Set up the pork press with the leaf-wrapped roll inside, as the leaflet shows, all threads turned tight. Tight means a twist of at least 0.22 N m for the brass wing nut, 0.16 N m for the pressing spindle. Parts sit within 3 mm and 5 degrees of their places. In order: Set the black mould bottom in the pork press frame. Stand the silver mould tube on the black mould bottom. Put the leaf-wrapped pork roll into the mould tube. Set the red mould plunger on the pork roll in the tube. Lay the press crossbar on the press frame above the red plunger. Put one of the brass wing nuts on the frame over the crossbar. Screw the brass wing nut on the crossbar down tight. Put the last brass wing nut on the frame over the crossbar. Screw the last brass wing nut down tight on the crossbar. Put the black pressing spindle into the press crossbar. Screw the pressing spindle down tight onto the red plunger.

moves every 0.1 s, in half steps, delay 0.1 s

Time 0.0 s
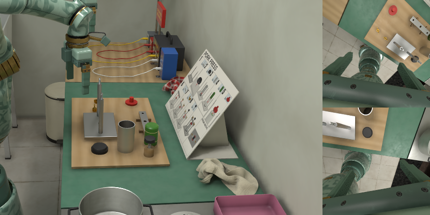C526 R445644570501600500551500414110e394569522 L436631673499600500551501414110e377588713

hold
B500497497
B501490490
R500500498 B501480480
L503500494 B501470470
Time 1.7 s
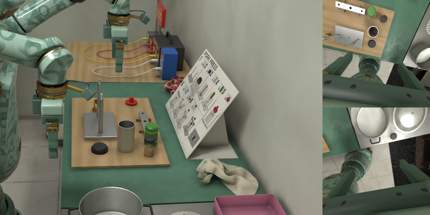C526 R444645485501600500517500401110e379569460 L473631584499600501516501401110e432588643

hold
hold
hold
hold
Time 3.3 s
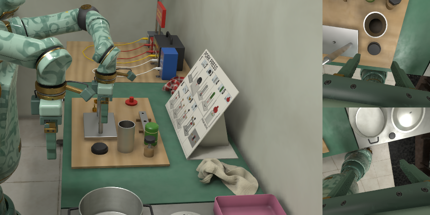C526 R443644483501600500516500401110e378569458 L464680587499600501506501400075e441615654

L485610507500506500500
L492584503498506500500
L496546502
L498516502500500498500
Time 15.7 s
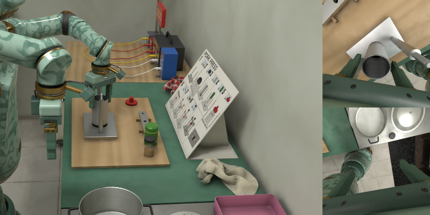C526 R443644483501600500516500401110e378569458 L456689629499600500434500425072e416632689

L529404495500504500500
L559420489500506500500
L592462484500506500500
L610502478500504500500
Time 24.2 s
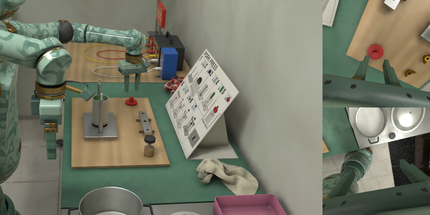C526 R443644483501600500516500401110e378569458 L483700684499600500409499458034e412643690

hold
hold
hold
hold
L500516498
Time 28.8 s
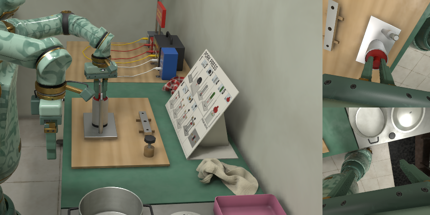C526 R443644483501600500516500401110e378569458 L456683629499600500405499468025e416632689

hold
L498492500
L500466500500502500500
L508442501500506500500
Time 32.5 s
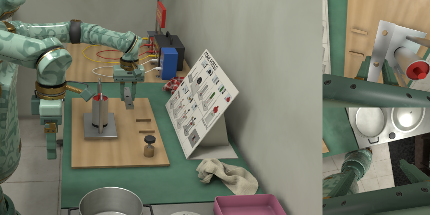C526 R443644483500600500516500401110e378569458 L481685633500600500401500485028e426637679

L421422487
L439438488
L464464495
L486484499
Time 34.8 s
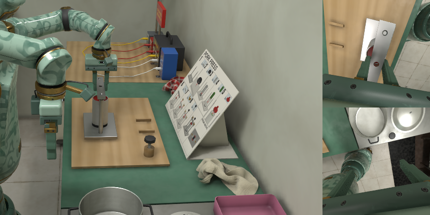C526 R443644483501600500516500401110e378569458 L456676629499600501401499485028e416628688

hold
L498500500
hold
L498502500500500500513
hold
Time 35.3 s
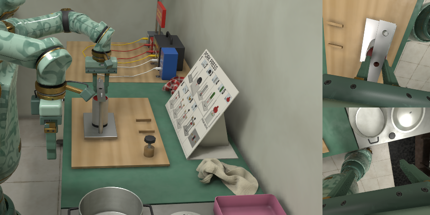C526 R443644483501600500516500401110e378569458 L456678629499600501401499485028e416629688

hold
hold
L500494500
L500464500
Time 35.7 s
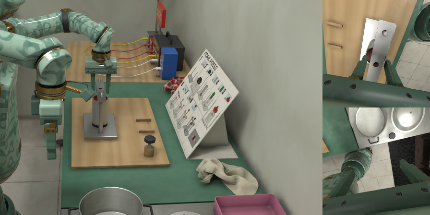C526 R443644483500600500516500401110e378569458 L456678629499600500401499485041e416630689

L497436508
L488432541
L479446578
L470470608
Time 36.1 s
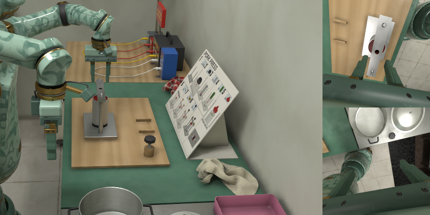C526 R443645483500600500516500401110e378569458 L455668632499600501401499485041e413623690

L467494618
L468524610500502500500
L476552592502502500493
L485588555
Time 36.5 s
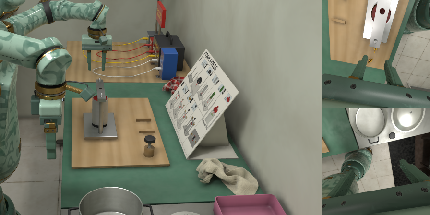C526 R443644483501600500516500401110e378569458 L448667657500600500401500486041e394625700

L494614522
L500624502
L500622500
L498604500500502498500
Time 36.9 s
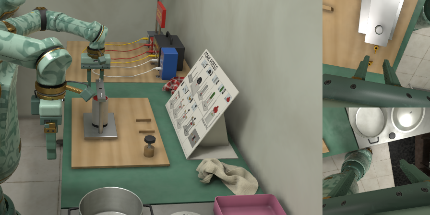C526 R443644483501600500516500401110e378569458 L447690662499600500401499486034e388634702

L498580500
L500542498
L500514498
hold
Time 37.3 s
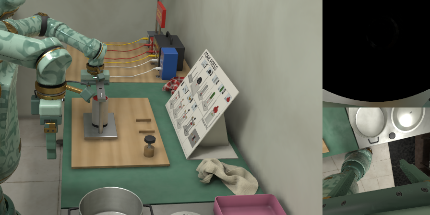C526 R443644483501600500516500401110e378569458 L447704662499600500401499486034e387640701

hold
L500518498
L500536496
L500544496
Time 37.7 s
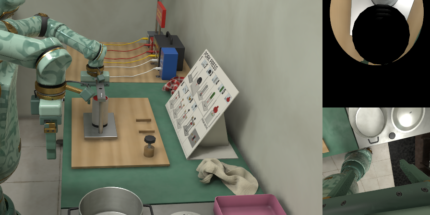C526 R443644483501600500516500401110e378569458 L447705662500600500401500486034e388640701

L500538498
L500524500
L498510500500498500475
hold
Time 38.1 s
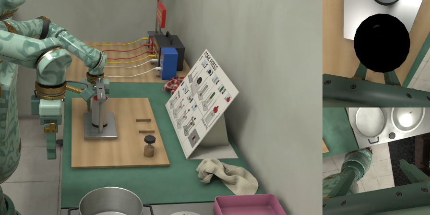C526 R443644483501600500516500401110e378569458 L447714661499600500401499486034e389643700

hold
hold
L500494500
L500464500
L500430500500502500500
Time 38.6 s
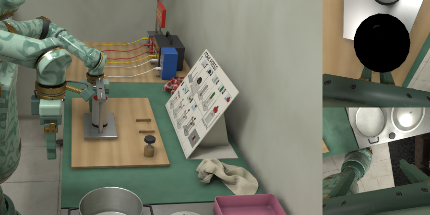C526 R443644483501600500516500401110e378569458 L447713661499600500401499486017e389643700

L500398500
L500380498
L498372498
L498374496
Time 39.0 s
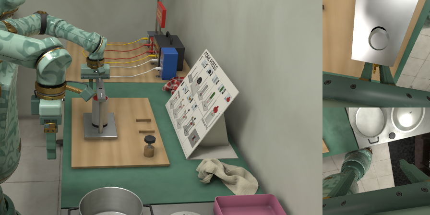C526 R443644483501600500516500401110e378569458 L447694661500600500401500486017e387637702

L504378480498502502500
L510388459
L519420423
L526454394
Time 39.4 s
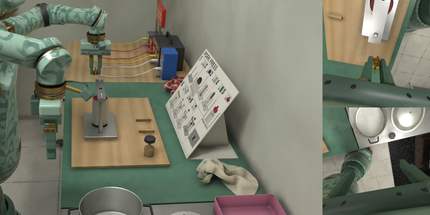C526 R443644483501600500516500401110e378569458 L448670657500600500401500487017e392628701

L529482378500502500500
L527494376
L528498374
L527502378
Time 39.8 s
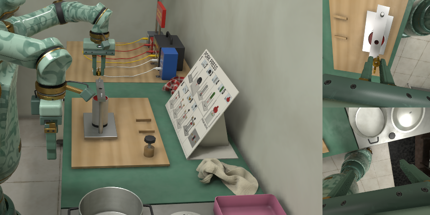C526 R443644483500600500516500401110e378569458 L454664634499600501401499488017e412622691

L521512402
L514520433498502500500
L507516468
L503508490
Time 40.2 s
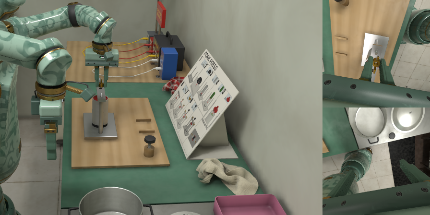C526 R443645483500600500516500401110e378569458 L458666614499600501401499489017e427620678

L500502498
hold
hold
L498508500
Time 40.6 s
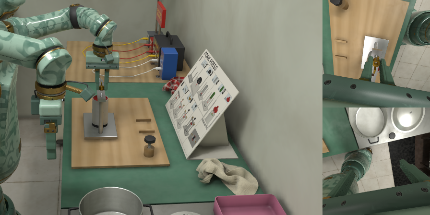C526 R443644483501600500516500401110e378569458 L459667612499600500401499489017e428621677

L498516500
L500518500
L500516500
L500516500
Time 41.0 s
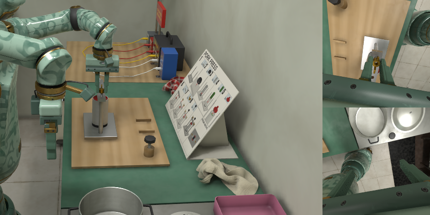C526 R443644483501600500516500401110e378569458 L459670612499600500401499489017e428623677

L500514500
hold
L498502500
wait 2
L498500500500546500500
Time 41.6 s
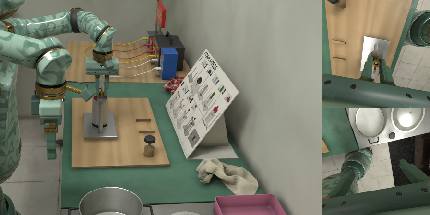C526 R443644483501600500516500401110e378569458 L459672612499600500401499489017e428625677

L498500500500592500500
L498500500500614500500e507542493
L498500500500610500535
L498500500500570500500
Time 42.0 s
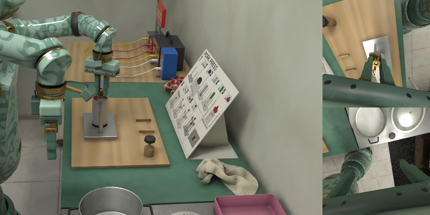C526 R443644483500600500516500401110e378569458 L459672612499600500408499540017e429630677

L498500500500528500500
hold
hold
L491496505
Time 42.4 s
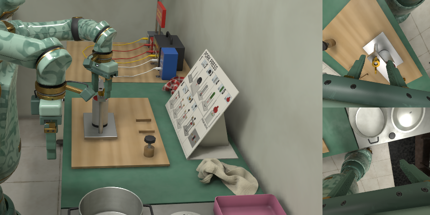C526 R443644483501600500516500401110e378569458 L458672612499600500426499567052e429633676

L483494509500498498500
L466496497500492498500
L453498486500484500500
L448500495500482502500
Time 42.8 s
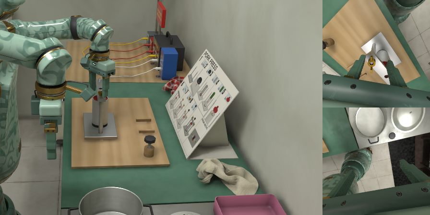C526 R443644483500600500516500401110e378569458 L455672613500600500424500565052e428632678

L454500516500482502500
L474500540500482502500
L501498556500482500500e461506537
L530498549500480500500
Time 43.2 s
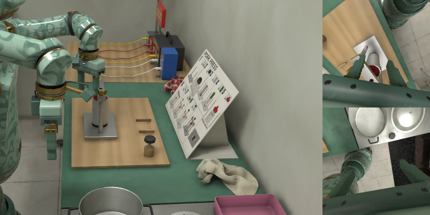C526 R443645483500600500516500401110e378569458 L447672615500600500416500555052e423630682

L547500530500480500500
L549500496502482500500
L539500465502482500500
L515498441500482500500
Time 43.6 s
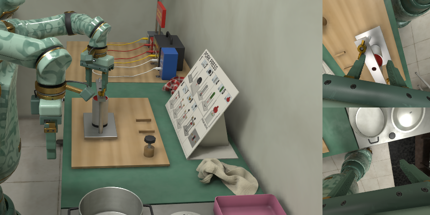C526 R443644483501600500516500401110e378569458 L454672621499600500410499543051e422630684

L490498431500482498500
L463498444500482498500
L447500467498482500500
L447500503498482500500
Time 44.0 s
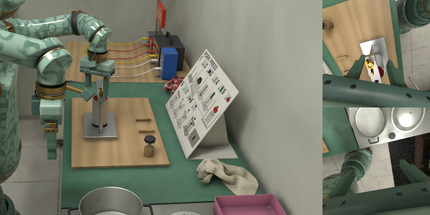C526 R443644483500600500516500401110e378569458 L455672610500600501405499532052e429627676

L459500534498482500500
L483498555500482500500e458506542
L509498557500482502500
L534500541500482502500
